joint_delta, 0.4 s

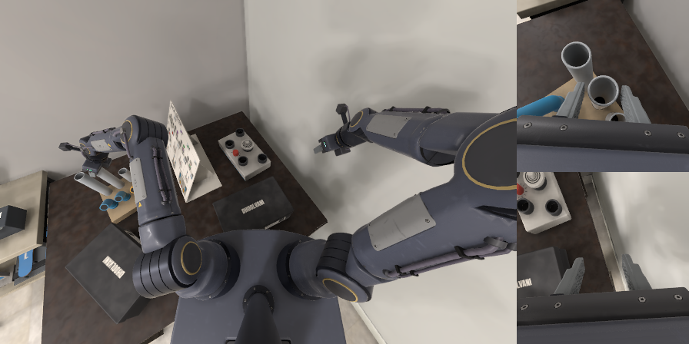R joints -54 16 -66 117 14 31 -40, 451 -246 337, 40 13 -91, 30 -95 0, 53. L joints 13 68 -74 66 38 30 31, 449 725 192, 0 63 -78, 100 0 0, 50. Torso joints 588. Base. Head 0 59. Camera 41 1 847, 52 0 -86, 0 -100 0

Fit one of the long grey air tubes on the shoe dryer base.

L517510507483502496502500 B500500500
